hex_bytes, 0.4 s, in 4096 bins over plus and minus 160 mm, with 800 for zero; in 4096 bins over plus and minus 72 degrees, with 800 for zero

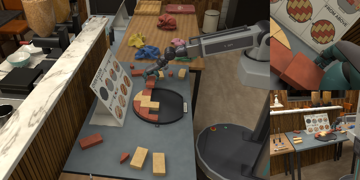R 85 886 1308, 0 100 0, -99 0 15, 49, tips 14 15 122, 23 79 123, 6 79 123, -8 28 65, -17 31 56. Base. Camera 1745, -1 59 81, 100 2 0

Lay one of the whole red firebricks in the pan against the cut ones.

8087FC7FD7FE7FC800A17800800800800800800800800800800800800800800800521B3E7FE
